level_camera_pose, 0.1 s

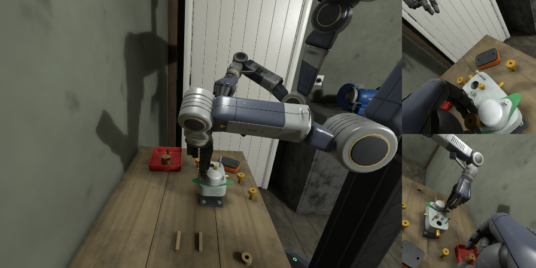R 109 203 779, -15 95 -27, -45 -31 -84, 10, tips 15 29 125, 15 65 125, 6 43 74, -10 40 66, -21 39 59. L 27 317 483, 0 100 0, -11 0 -99, 18, tips 15 -30 124, 24 -63 125, 6 -64 124, -10 -42 56, -22 -41 51. Base. Camera 430, 2 39 92, 100 -6 0
R527551445485595473455469416010t500500500i500500500m500500500r500500500l500500500 L507579371500600500489500401018t500500500i500500500m500500500r500500500l500500500 B500500500

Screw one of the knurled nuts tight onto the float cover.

Rt500499500l500499499 L507579371500600500451500413003t500490497i499506498m500503499r499500501
